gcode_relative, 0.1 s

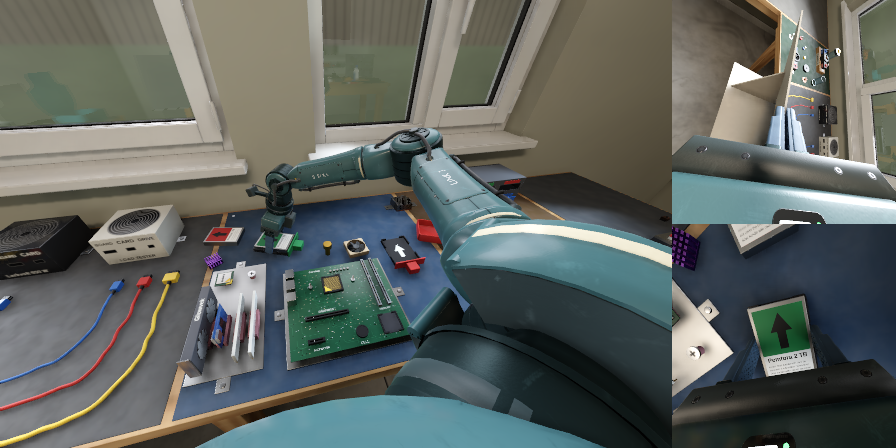R 580 -250 18, 20 17 -97, 62 -79 0, 69. L 245 545 437, 71 27 -65, 66 -56 50, 2. Base. Head -42 38. Camera 94 -57 463, 59 -52 -62, -67 -75 0

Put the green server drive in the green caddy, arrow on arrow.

T1 G91 G1 X0.3 Y0.5 Z-1.2 A0.0 B0.0 C0.0 S80.3
T2 G91 G1 X0.0 Y0.0 Z0.0 A0.0 B0.0 C0.0 S0.3
